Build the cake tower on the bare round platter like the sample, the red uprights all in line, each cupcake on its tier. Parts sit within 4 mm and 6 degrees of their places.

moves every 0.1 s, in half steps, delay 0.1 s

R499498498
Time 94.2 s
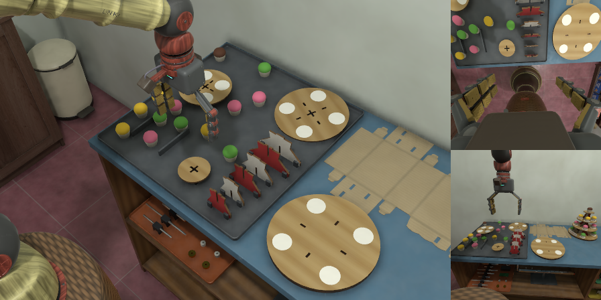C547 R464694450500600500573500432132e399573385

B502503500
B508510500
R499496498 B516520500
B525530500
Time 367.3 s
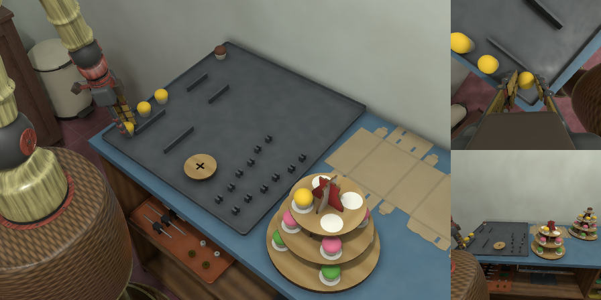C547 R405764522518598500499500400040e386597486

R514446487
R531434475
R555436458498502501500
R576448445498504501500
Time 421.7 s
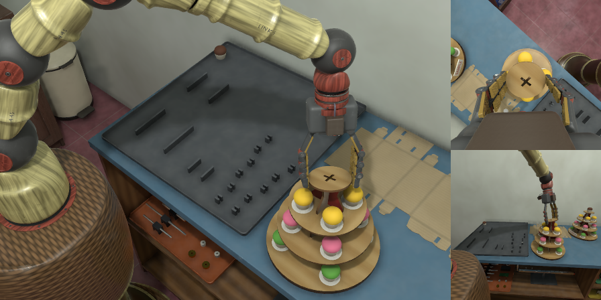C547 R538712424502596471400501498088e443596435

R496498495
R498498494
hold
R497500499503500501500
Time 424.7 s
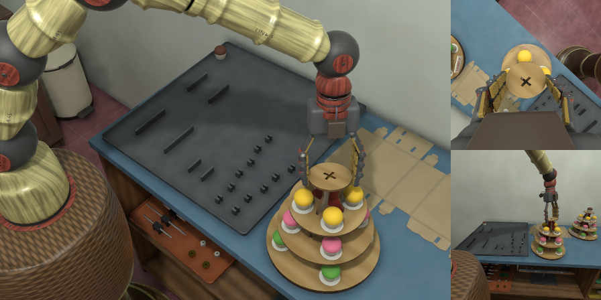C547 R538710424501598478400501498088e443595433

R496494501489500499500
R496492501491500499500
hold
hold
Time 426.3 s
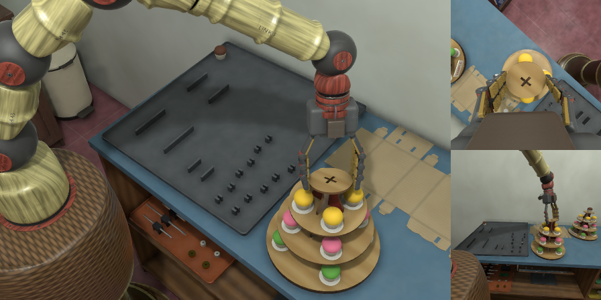C547 R538712422502596471400501497088e444596434

R496500501508500499500
R496502499517500501500
R496504499524500502500
R496506499528500501500
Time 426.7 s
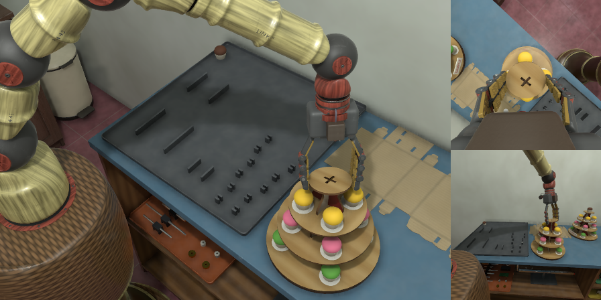C547 R538713423502598481400501497088e443595431

R497508499530500500500
R497506499526500502500
R496506499520500502500
hold
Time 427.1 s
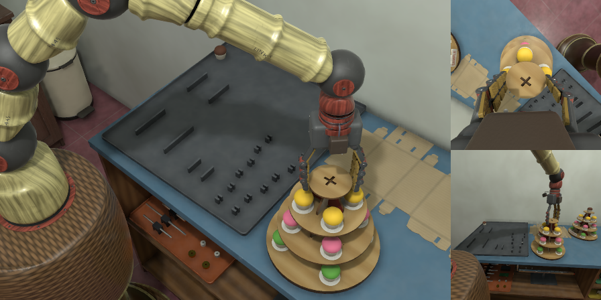C547 R538713422501600499400501498088e443595426

R496506501504500501500
hold
hold
R496496499
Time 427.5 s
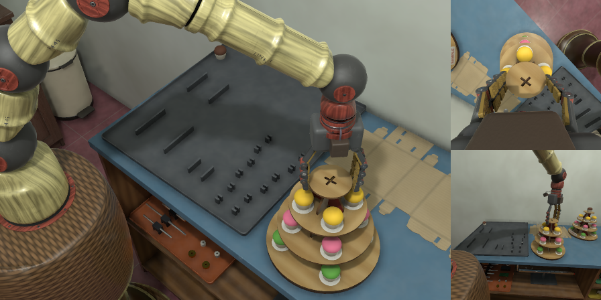C547 R538713422501600500400501498087e444595425

R496490499498500501500
R496488501494500500500
R496486501491500499500
R494488502489500498500
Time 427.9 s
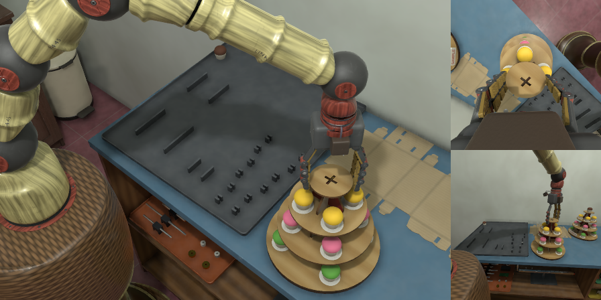C547 R538712422501600497400501498087e443594426

R495492504487500498500
R497494503487500500500
R498494501487500500500
R498492501487500500500
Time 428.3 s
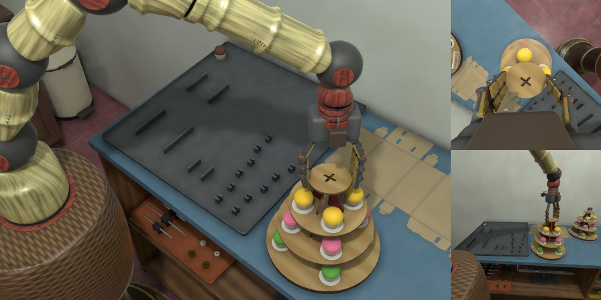C547 R538711423501599488400501498087e442594429

R496492501487500498500
R496492501487500498500
R497492503487498500500
R497492503489498499500
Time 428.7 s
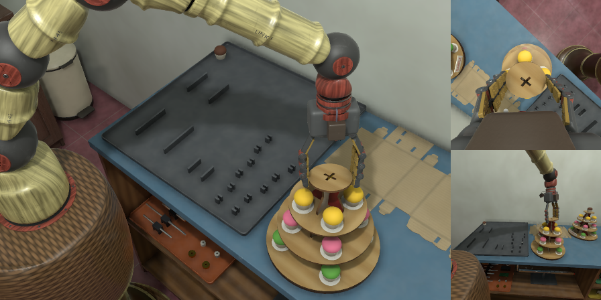C547 R538710423502598479400501497087e442594432

R498494501489500499500
R496494501489500499500
R496494501491500499500
hold
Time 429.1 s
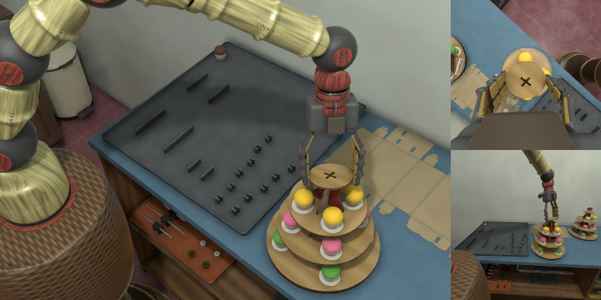C547 R538710424502596472400501497087e442594434

R496496499497500499500
hold
R498496501
R498496501
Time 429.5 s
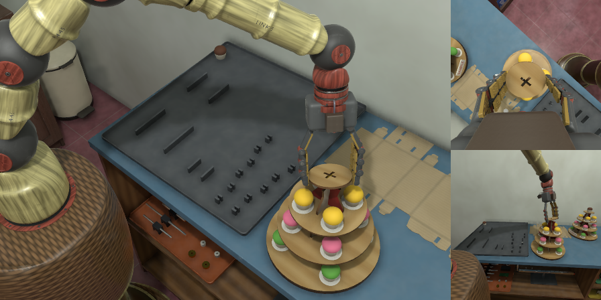C547 R538710424503596471400502497087e442594435

R498500501503500501500
R496504499
R496506499503500501500
R496506499503500501500
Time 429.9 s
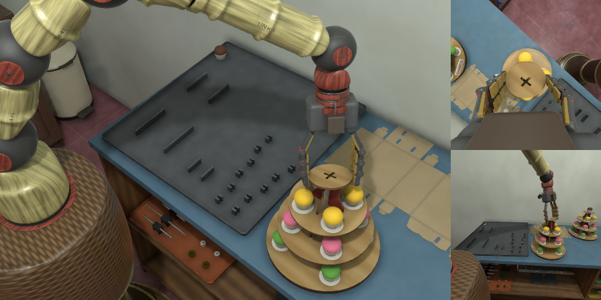C547 R538711424502596472400501497087e443595434

R498506501
R497504499
R497502497
R496498495
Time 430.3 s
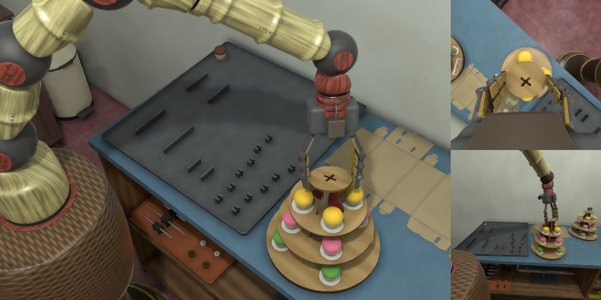C547 R538713424501596473400501497087e444596434

R496496493
R496496493
R496498495
R497498497
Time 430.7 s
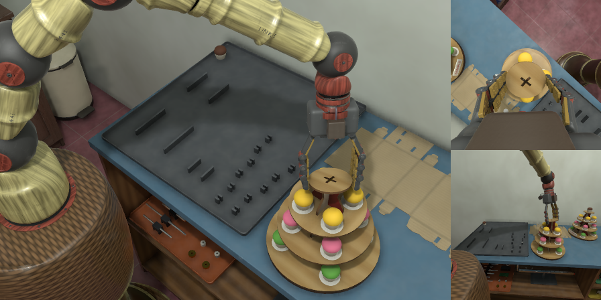C547 R538713422501596473400501497087e444596433

R497500499504500499500
R496502501508500499500
R496504499517500501500
R496506499524500502500
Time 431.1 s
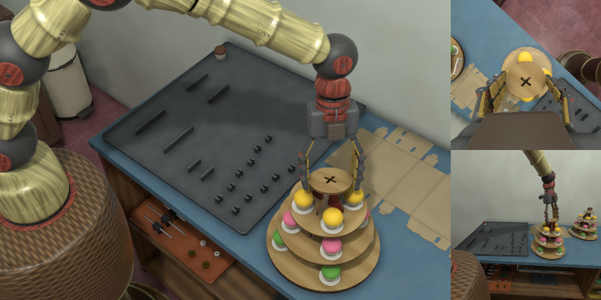C547 R538713423502598479400501497087e443595432

R497506497528502503500
R497508497530502502500
R495508497525500500500
R496508499519500500500
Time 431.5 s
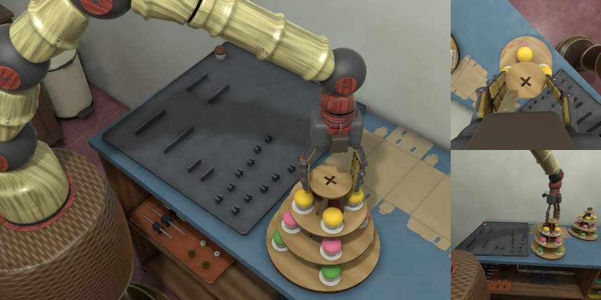C547 R538713422500600498400500497088e444595426

hold
hold
hold
hold
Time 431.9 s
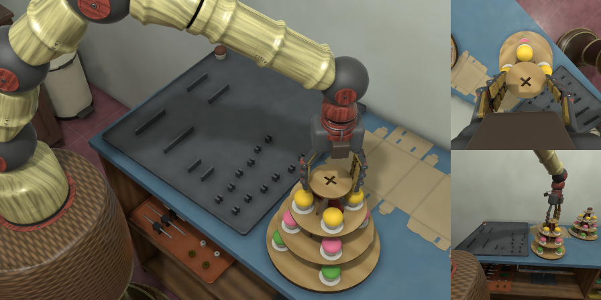C547 R538713423500600502400500498087e444596425

R495498497
R495490497
R496488499496500499500
R497486503491500499500
R495490504487500498500
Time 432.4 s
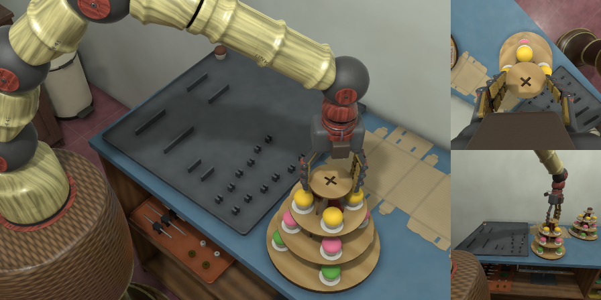C547 R538712422500600500400500498087e443595426

R497492503487500498500
R497494503487500500500
R499492503487500500500
R496492501487500500500
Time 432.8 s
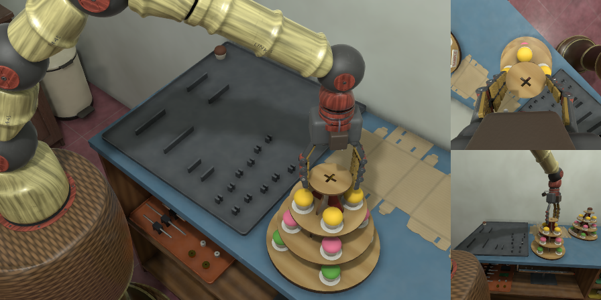C547 R538712423501600491400500498087e443595429

R496492501487500500500
R496494501487500500500
R496494501487500498500
R497494503489498498500
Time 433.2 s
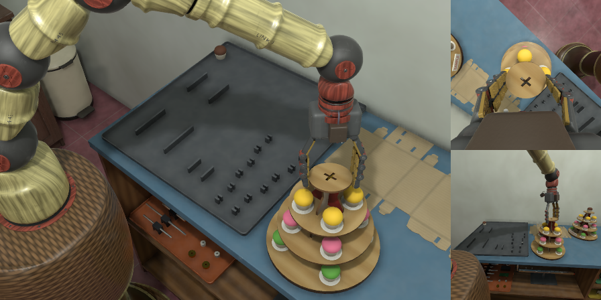C547 R538711423501598482400500498087e443595431

R497492503489498499500
R496492501489500499500
R498494501491500499500
R496496501494500500500
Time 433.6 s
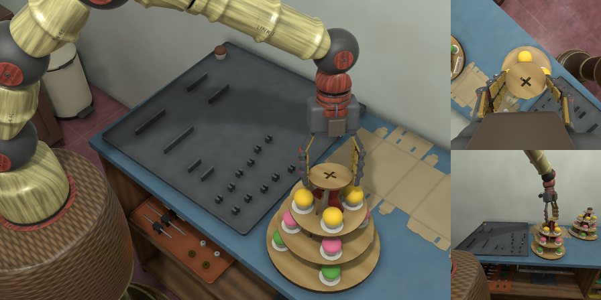C547 R538710424501597475400501497087e443595434

hold
hold
hold
hold
R497502499
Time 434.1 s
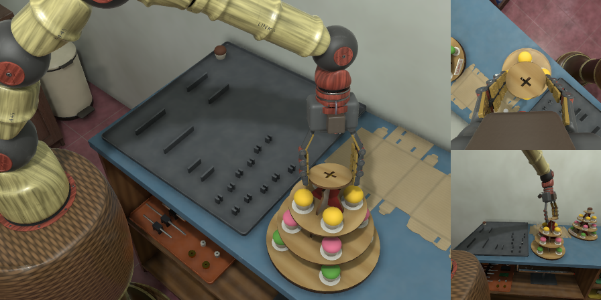C547 R538710424501596473400500497087e443595434

R497508499499500498500
R497510497
R496506499
R495500497
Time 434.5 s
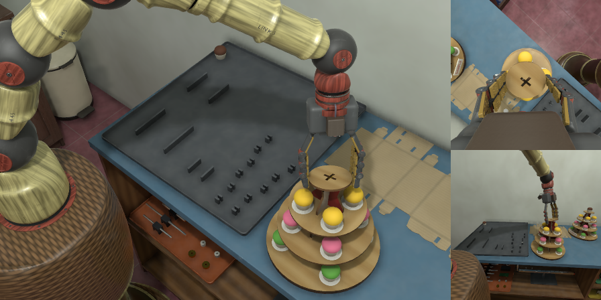C547 R538712423502596472400501497087e443595434

R496498495
R497496492
hold
R497496497
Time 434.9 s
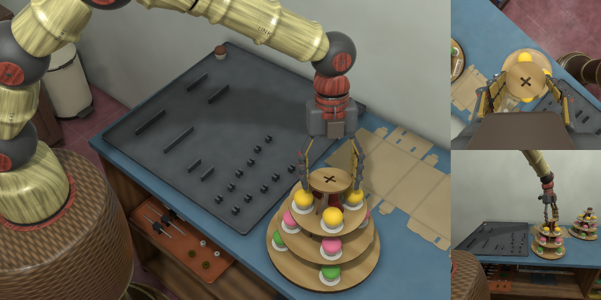C547 R538713422502596473400501497087e443595434

hold
R496498499504500499500
R496500501508500499500
R496500501517500501500
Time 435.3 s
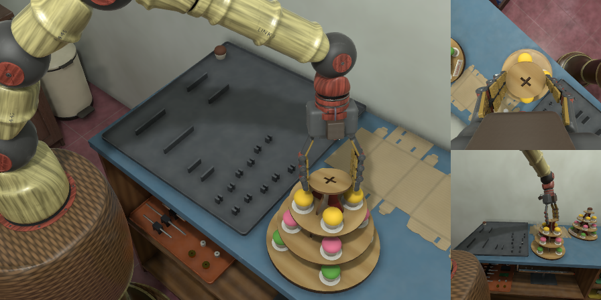C547 R538713422502597474400502497087e443595433

R498502501525500500500
R499502498530500500500
R497502499530500500500
R497502499525500500500
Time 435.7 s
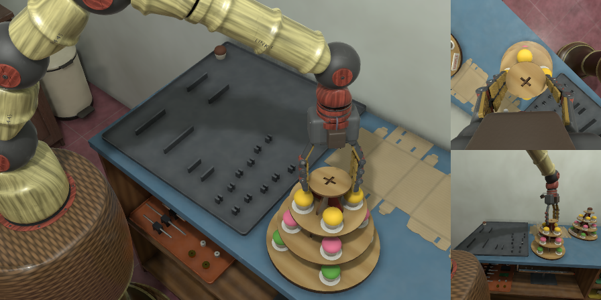C547 R538714422501600491400501497087e443595427

R497500499519502500500
hold
hold
hold
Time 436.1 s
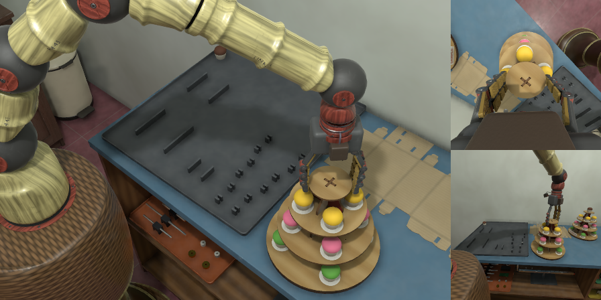C547 R538714422501600502400501498087e444595425

R496498501500498500511
hold
hold
hold
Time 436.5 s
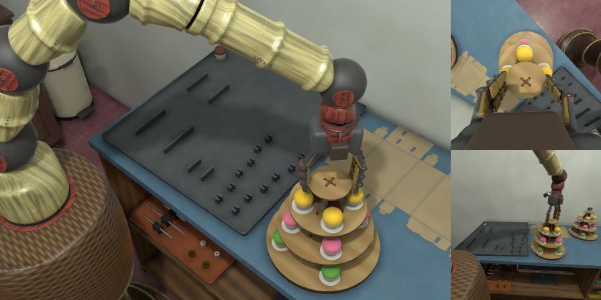C547 R538714422501600502400501497087e444595425

hold
hold
hold
hold
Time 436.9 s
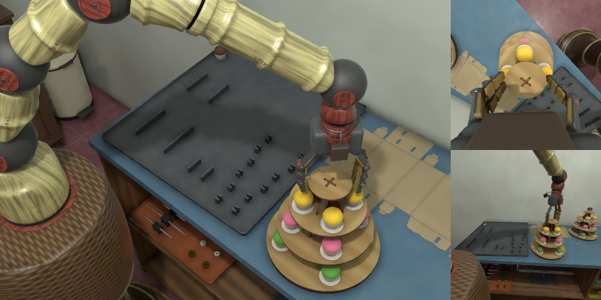C547 R538715422501600502400501497098e444595425

hold
hold
R496484499
R496466501
R494438508500496500500
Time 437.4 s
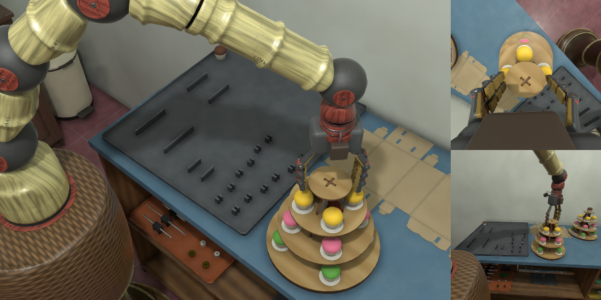C547 R538712422501600502400501497099e443594425

R490424520500488500460
R484444539500476500500
R477480556500466500500
R476506565500460500500
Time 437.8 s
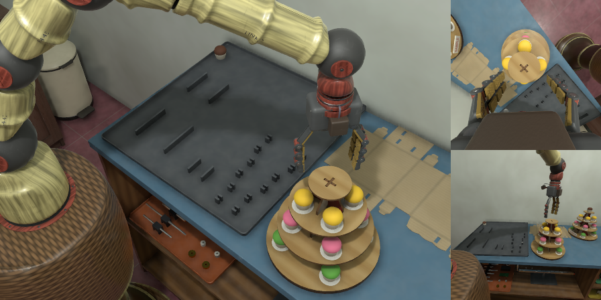C547 R535702430501600502402501482093e438590428

R478512567500460500500
R476516565500460500500
R474516566500460500500
R474514566500460500500
